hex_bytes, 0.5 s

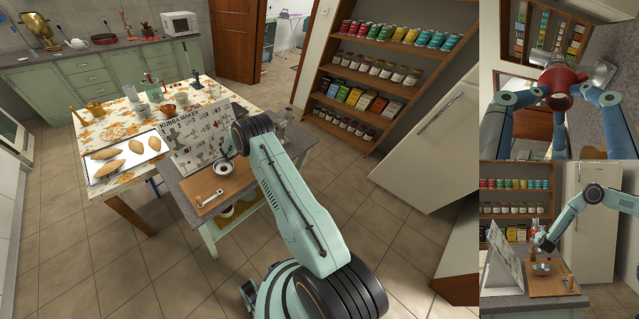R 137 580 720, 74 7 66, -21 97 13, 33, tips 0 -24 145, 21 12 145, -23 13 146. Base. Camera 731, 0 75 67, 100 0 0

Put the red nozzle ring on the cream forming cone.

81D7CDA1582F811874DE4800800800800800800800800800800800800
